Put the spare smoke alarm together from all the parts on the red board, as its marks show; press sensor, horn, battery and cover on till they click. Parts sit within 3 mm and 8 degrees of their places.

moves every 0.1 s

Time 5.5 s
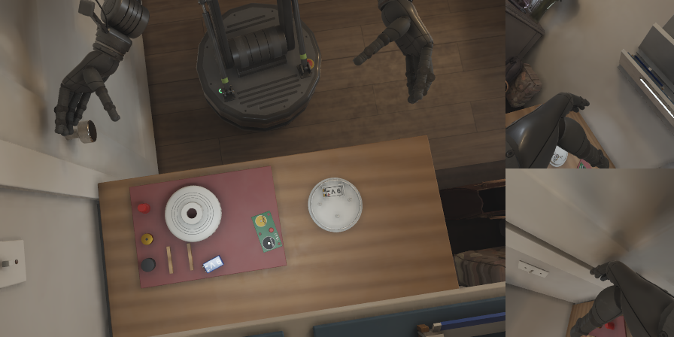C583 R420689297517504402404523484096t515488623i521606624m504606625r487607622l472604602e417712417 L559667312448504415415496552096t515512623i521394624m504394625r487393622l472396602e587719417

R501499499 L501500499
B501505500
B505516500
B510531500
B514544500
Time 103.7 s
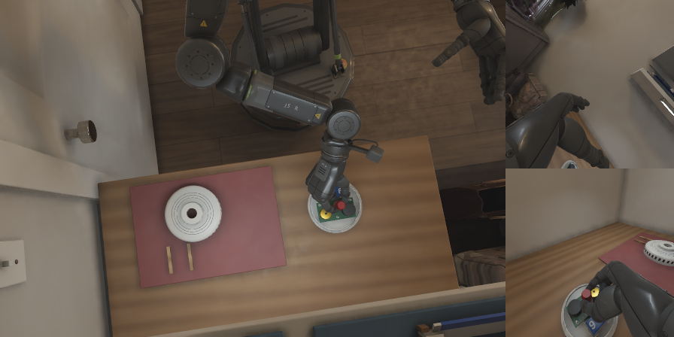C583 R550736259544577454428500430008t515530624i516560625m507545562r490543556l478542551e476688328 L593668311448505415415496552096t515512623i521394624m504394625r487393622l472396602e621719417

hold
R500499501
hold
R500503502
R499507502501500499500
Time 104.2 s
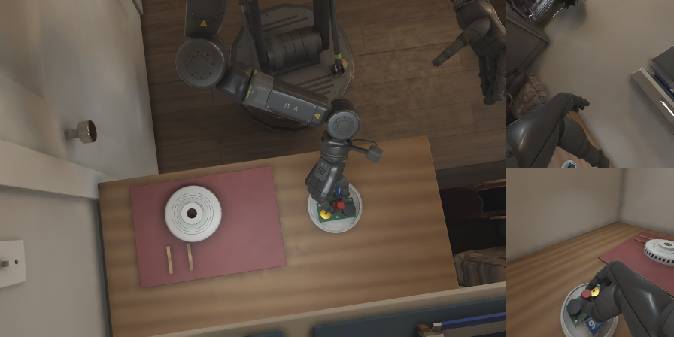C583 R550737259544577454428500431008t515530624i516560625m507545562r490543556l478542551e476688329 L593667311448505415415496552096t515512623i521394624m504394625r487393622l472396602e621719417

R499509502
R500508502
R500508502
R500507501
R500504500
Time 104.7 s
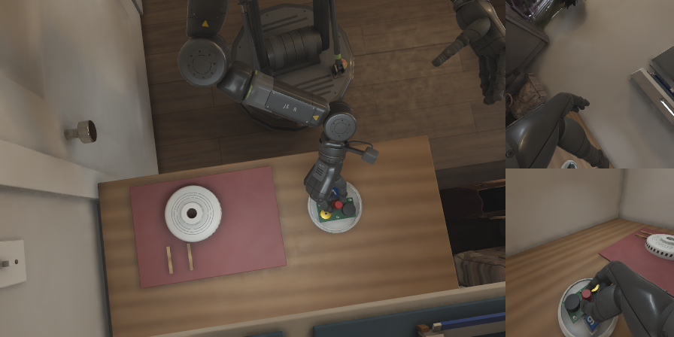C583 R550742260545577454428501431008t515530624i516560625m507545562r490543556l478542551e476690330 L593668311448505415415496552096t515512623i521394624m504394625r487393622l472396602e621719417

R500501501
hold
hold
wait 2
R499500501
R498500501
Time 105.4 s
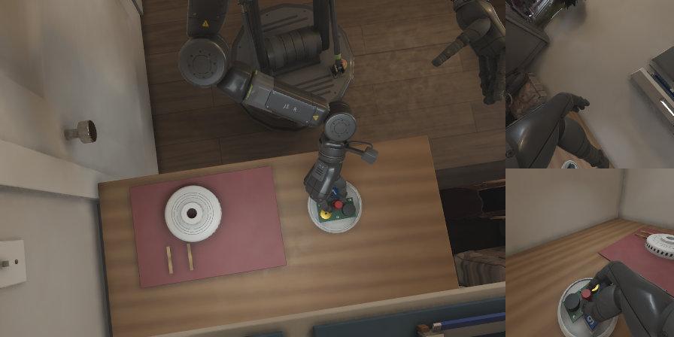C583 R550742260545577454428501431008t516530624i516560625m507545562r490543556l478542551e476691330 L593667311448505415415496552096t515512623i521394624m504394625r487393622l472396602e621719417

hold
hold
hold
Rt500507498i501493498
R500499501t499500500i500499500
Rt500499500i500501500
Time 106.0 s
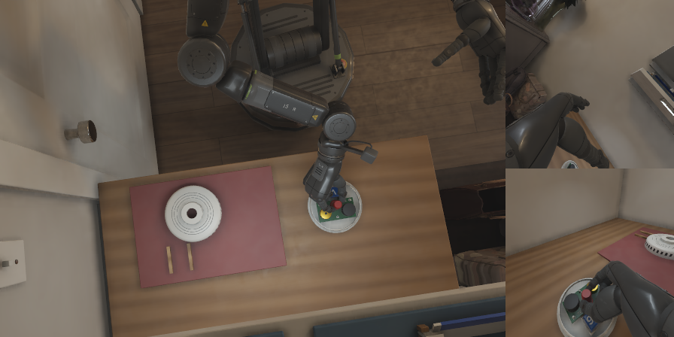C583 R550742260545577454428501431009t516529624i515561626m507545562r490543556l478542551e476691330 L593667312448505415415496552096t515512623i521394624m504394625r487393622l472396602e621719417

Rt500499500i500502500
Rt500498500i500502500
R500497501t500497500i500503500
R498489502t500492500i500510500m500499504r500498504l501498502
R493481503t499487500i499515500l500499503e488490496
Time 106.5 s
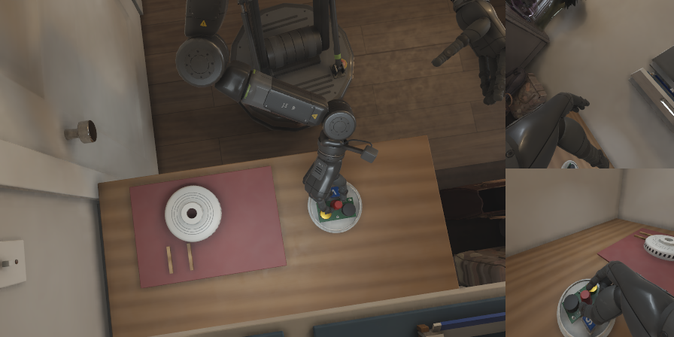C583 R549741260545577455428501431015t516525624i516565626m507545563r490543556l478542551e475690330 L593668311448505415415496552096t515512623i521394624m504394625r487393622l472396602e621719417

R480477504t499483500i499518500m500499508r500498507l501498506
R466478503i500514500m499499507l500499504
R457485502500501500500t500493500m499500506
R452489501i500504500m500500504r500500502l500500502e459487509
R450494500500501500500m500500502r500500502e458485511
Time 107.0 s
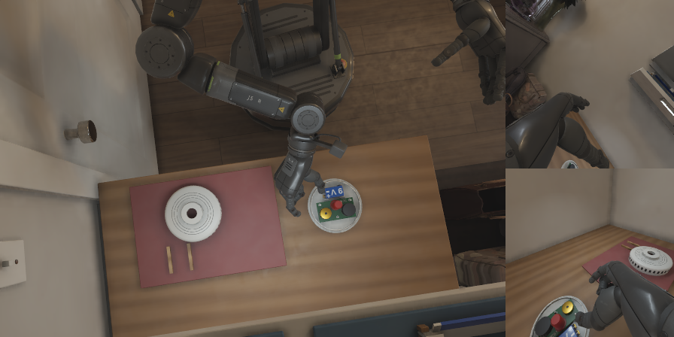C583 R529732261545577454427501431041t515508624i515585626m506544573r490541564l478539558e458684332 L593667311448505415415496552096t515512623i521394624m504394625r487393622l472396602e621719417

R448497499500501500500r500500502e459484514
R448499498500501500500r500500502l500500501e462485516
R447499498499502500500e463484518
R448499498e466483518
R448499499500501500500l501500501e468481519
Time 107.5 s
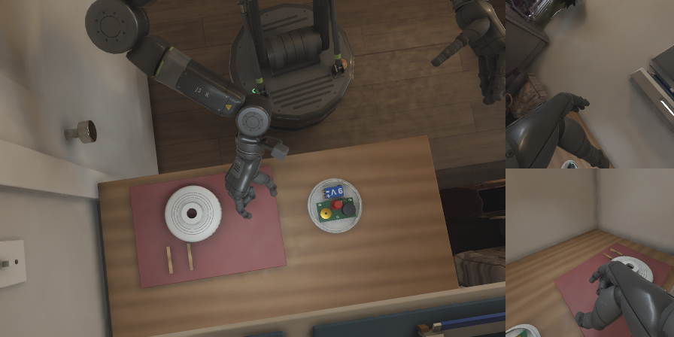C583 R501732260543576452426501433041t515508624i515585626m506543574r490541566l478539559e438676340 L593667311448505415415496552096t515512623i521394624m504394625r487393622l472396602e621719417

R449499499500501500500e471481519
R448499498500502500500e474482519
R449499498e476480518
R450499498499501500500
R452501498499501500500
